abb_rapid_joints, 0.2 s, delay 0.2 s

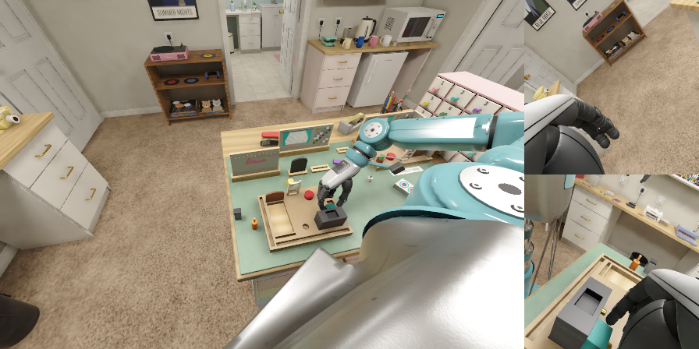R joints 89 110 -112 113 127 -60 -74, 223 -416 62, -22 15 -96, 50 87 1, 23, tips 15 20 124, 15 73 126, 7 44 72. L joints 114 85 -105 133 74 -58 33, 418 299 196, 0 -1 -100, -94 35 -1, 60, tips 15 -9 125, 24 -84 125, 7 -84 125. Torso joints 318. Base. Head -42 47. Camera 123 -53 533, 51 -46 -73, -67 -74 0
T_ROB_R: MoveAbsJ [89.1,110.5,-111.6,113.1,126.9,-60.0,-73.8], vmax, fine, tool0;
T_ROB_R: g_MoveTo 23.1;
T_ROB_R: Set_thumb [15.1,20.4,124.5];
T_ROB_R: Set_index [15.2,73.3,125.6];
T_ROB_R: Set_middle [6.5,43.9,72.4];
T_ROB_L: MoveAbsJ [113.6,84.9,-104.5,132.9,73.7,-57.8,32.9], vmax, fine, tool0;
T_ROB_L: g_MoveTo 59.6;
T_ROB_L: Set_thumb [15.1,-9.4,124.6];
T_ROB_L: Set_index [24.2,-84.2,125.5];
T_ROB_L: Set_middle [6.8,-83.8,125.0];
Set_torso [317.9];
Set_base [0.0,0.0,0.0];
Set_head [-42.1,47.1];

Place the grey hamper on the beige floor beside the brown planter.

T_ROB_R: MoveAbsJ [89.5,108.5,-111.1,110.6,127.9,-60.8,-74.0], vmax, fine, tool0;
T_ROB_R: g_MoveTo 23.5;
T_ROB_R: Set_thumb [14.8,20.0,124.5];
T_ROB_R: Set_index [15.2,72.8,125.5];
T_ROB_R: Set_middle [6.5,44.0,73.9];
T_ROB_L: g_MoveTo 59.5;
T_ROB_L: Set_thumb [15.1,-10.0,124.5];
T_ROB_L: Set_index [24.2,-83.5,125.5];
T_ROB_L: Set_middle [6.8,-83.1,125.0];
Set_base [-0.1,-0.2,0.0];
